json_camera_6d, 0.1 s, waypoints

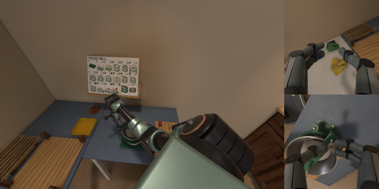R -177 214 795, 0 77 64, -62 -50 60, 12, tips 0 -16 130, 12 13 130, -12 14 131. L -584 443 298, -91 11 40, 36 -25 90, 32, tips 0 25 145, 12 -24 147, -12 -24 147. Base. Head -48 40. Camera 896, 0 -77 -64
{"right": {"position": [-0.177, 0.214, 0.795], "rotation": [-0.786, 0.398, -0.473, -0.618, -0.504, 0.603], "gripper": 0.012, "thumb": [0.000, -0.016, 0.130], "index": [0.012, 0.013, 0.130], "middle": [-0.012, 0.014, 0.131]}, "left": {"position": [-0.584, 0.443, 0.298], "rotation": [-0.194, -0.962, -0.190, 0.361, -0.250, 0.898], "gripper": 0.032, "thumb": [0.000, 0.025, 0.145], "index": [0.012, -0.024, 0.147], "middle": [-0.012, -0.024, 0.147]}, "base": [0.000, 0.000, 0.000], "head": [-0.844, 0.698]}

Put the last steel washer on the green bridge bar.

{"right": {"position": [-0.177, 0.230, 0.810], "rotation": [-0.790, 0.397, -0.468, -0.614, -0.506, 0.606], "gripper": 0.000, "thumb": [0.000, -0.014, 0.129], "index": [0.012, 0.012, 0.130], "middle": [-0.012, 0.010, 0.129]}, "left": {"position": [-0.584, 0.443, 0.298], "rotation": [-0.192, -0.963, -0.188, 0.365, -0.248, 0.898], "gripper": 0.033, "thumb": [0.000, 0.026, 0.145], "index": [0.012, -0.024, 0.147], "middle": [-0.012, -0.025, 0.147]}, "base": [0.000, 0.000, 0.000], "head": [-0.839, 0.700]}
